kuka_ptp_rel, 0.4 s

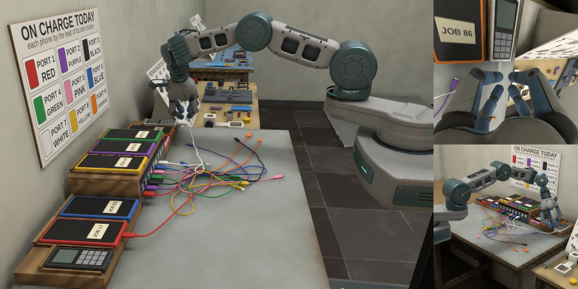R joints 36 -27 66 48 44 53 79, 690 -341 86, 0 -43 -90, -60 -73 34, 22, tips 0 -21 158, 21 0 158, 0 20 157, -20 0 157. Torso joints 596. Base. Camera 433 862 530, 11 -90 -42, -99 -12 0

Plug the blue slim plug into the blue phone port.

PTP_REL {A1 13.64, A2 -19.03, A3 -10.78, A4 17.57, A5 -5.80, A6 -5.49, A7 6.67}
GRIP(27.5)
SET_thumb({thumb_x 0.0, thumb_y -2.4, thumb_z -0.4})
SET_index({index_x 2.4, index_y 0.0, index_z 0.3})
SET_middle({middle_x 0.0, middle_y 3.6, middle_z 0.0})
SET_ring({ring_x -4.0, ring_y 0.0, ring_z 0.4})
